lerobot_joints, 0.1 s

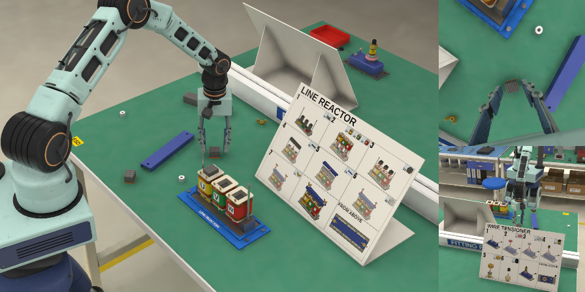R joints -35 57 -17 83 21 43 126, 554 236 40, 0 0 -100, -90 44 0, 52. Torso joints 410. Base. Camera -105 -1092 1165, 36 71 -61, 89 -45 0
{"j1.pos": -34.9, "j2.pos": 57.0, "j3.pos": -16.5, "j4.pos": 82.8, "j5.pos": 20.5, "j6.pos": 43.2, "j7.pos": 126.4, "grip.pos": 37, "t1.pos": 410.2, "forward.pos": 0.0, "left.pos": 0.0, "turn_left.pos": 0.0}

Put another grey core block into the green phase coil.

{"j1.pos": -34.9, "j2.pos": 57.0, "j3.pos": -16.5, "j4.pos": 82.7, "j5.pos": 20.5, "j6.pos": 43.3, "j7.pos": 126.4, "grip.pos": 13, "t1.pos": 410.2, "forward.pos": 0.0, "left.pos": 0.0, "turn_left.pos": 0.0}
